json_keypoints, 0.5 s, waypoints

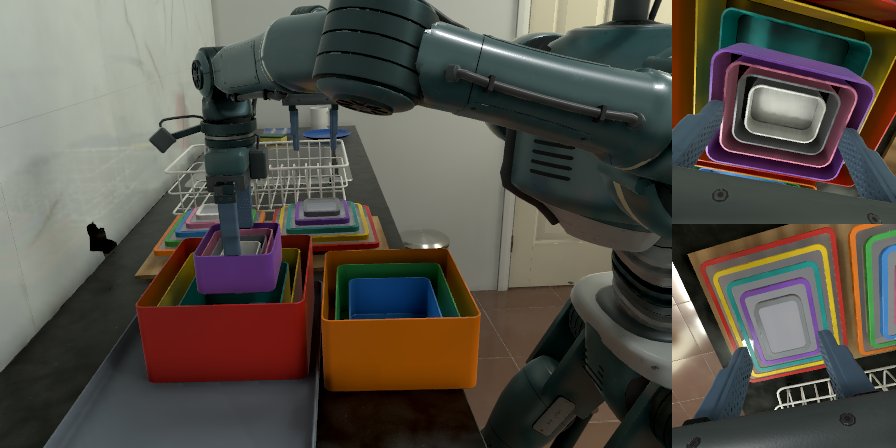R 410 -348 215, 1 0 -100, 100 0 1, 58. L 510 -23 160, 0 0 -100, -2 -100 0, 101. Base. Camera 390 679 415, -1 -94 -33, -100 3 -3
{"right": {"points": [408.7, -347.6, 334.8, 370.6, -348.1, 214.5, 448.4, -348.2, 215.1]}, "left": {"points": [510.5, -22.5, 280.1, 509.2, -83.3, 160.4, 511.7, 37.2, 159.8]}, "base": [0.0, 0.0, 0.000]}

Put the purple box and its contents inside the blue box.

{"right": {"points": [408.4, -347.4, 334.8, 370.4, -347.9, 214.5, 448.2, -348.0, 215.1]}, "left": {"points": [424.1, -7.4, 312.7, 421.1, -69.7, 193.1, 424.8, 53.8, 192.4]}, "base": [0.1, 0.0, 0.000]}
